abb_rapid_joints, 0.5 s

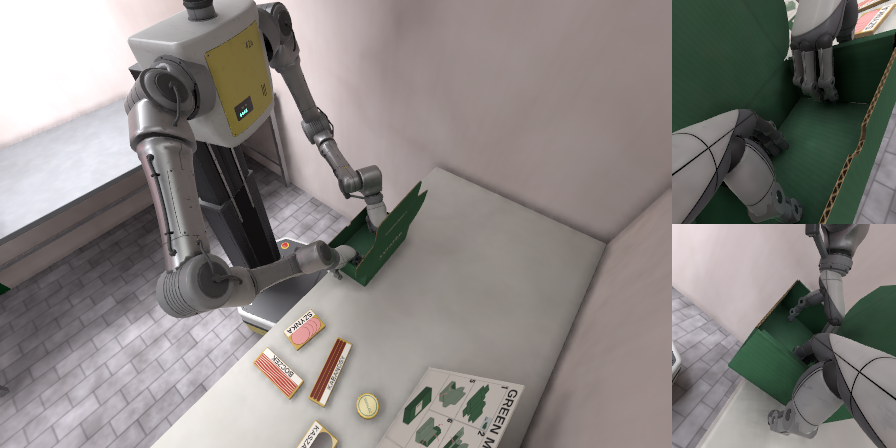R joints 41 53 -101 103 -3 -17 47, 446 -153 825, 10 -3 -99, 34 94 1, 51, tips 14 22 134, 25 89 135, 7 89 135, -12 87 131. L joints 10 12 -44 94 17 -55 -2, 503 11 818, 1 -1 -100, -67 75 -1, 70, tips 11 -7 133, 25 -93 136, 7 -93 135, -12 -94 132. Torso joints 920. Base. Camera 655 -650 1723, -27 58 -77, 93 37 -5
T_ROB_R: MoveAbsJ [40.7,53.0,-100.6,102.6,-2.7,-17.3,47.4], vmax, fine, tool0;
T_ROB_R: g_MoveTo 51.0;
T_ROB_R: Set_thumb [13.9,21.7,133.8];
T_ROB_R: Set_index [25.0,89.0,135.4];
T_ROB_R: Set_middle [6.9,88.9,135.2];
T_ROB_R: Set_ring [-11.7,87.2,131.0];
T_ROB_L: MoveAbsJ [9.8,12.3,-44.2,94.4,16.6,-54.8,-1.6], vmax, fine, tool0;
T_ROB_L: g_MoveTo 69.7;
T_ROB_L: Set_thumb [11.5,-7.0,133.4];
T_ROB_L: Set_index [24.9,-92.7,135.5];
T_ROB_L: Set_middle [6.6,-93.0,134.7];
T_ROB_L: Set_ring [-11.6,-94.3,131.6];
Set_torso [920.4];
Set_base [0.0,0.0,0.0];

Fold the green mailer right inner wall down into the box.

T_ROB_R: MoveAbsJ [41.0,53.0,-100.8,102.6,-2.5,-17.4,47.4], vmax, fine, tool0;
T_ROB_R: g_MoveTo 42.9;
T_ROB_R: Set_thumb [15.0,29.8,133.9];
T_ROB_R: Set_index [24.9,88.6,134.8];
T_ROB_R: Set_middle [6.0,88.9,135.2];
T_ROB_R: Set_ring [-11.8,87.9,131.0];
T_ROB_L: MoveAbsJ [9.7,12.2,-44.3,93.2,16.4,-54.2,-1.7], vmax, fine, tool0;
T_ROB_L: g_MoveTo 67.7;
T_ROB_L: Set_thumb [11.5,-8.9,133.7];
T_ROB_L: Set_index [24.9,-92.7,136.2];
T_ROB_L: Set_middle [6.6,-93.0,134.8];
T_ROB_L: Set_ring [-11.4,-93.7,131.4];
